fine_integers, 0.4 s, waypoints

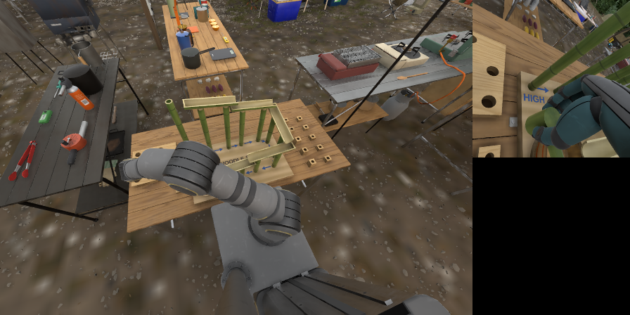R 406 330 184, 0 0 -100, 78 -63 0, 21, tips 13 21 104, 17 54 105, 3 55 105. Base. Head -17 59. Camera 5 140 817, 50 -15 -85, -29 -96 0
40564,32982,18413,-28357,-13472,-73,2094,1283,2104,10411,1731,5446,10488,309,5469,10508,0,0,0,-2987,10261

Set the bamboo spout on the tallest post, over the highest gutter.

45733,30331,33652,-24349,-19854,4,631,1407,3659,10000,1690,4465,10194,344,4898,10314,-5,2,0,-2964,10266
